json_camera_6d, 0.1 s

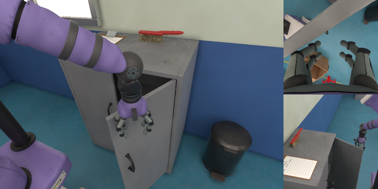R -25 122 558, 4 77 64, 98 -15 12, 50, tips 18 -33 147, 18 33 147, -18 33 147, -18 -33 147. Camera 1258, -5 -79 -62
{"arm": {"position": [-0.025, 0.122, 0.558], "rotation": [-0.187, -0.621, 0.761, 0.982, -0.147, 0.121], "gripper": 0.050, "thumb": [0.018, -0.033, 0.147], "index": [0.018, 0.033, 0.147], "middle": [-0.018, 0.033, 0.147], "ring": [-0.018, -0.033, 0.147]}}

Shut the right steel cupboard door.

{"arm": {"position": [-0.065, 0.097, 0.594], "rotation": [-0.088, -0.658, 0.748, 0.996, -0.075, 0.051], "gripper": 0.050, "thumb": [0.018, -0.033, 0.147], "index": [0.018, 0.033, 0.147], "middle": [-0.018, 0.033, 0.147], "ring": [-0.018, -0.034, 0.147]}}
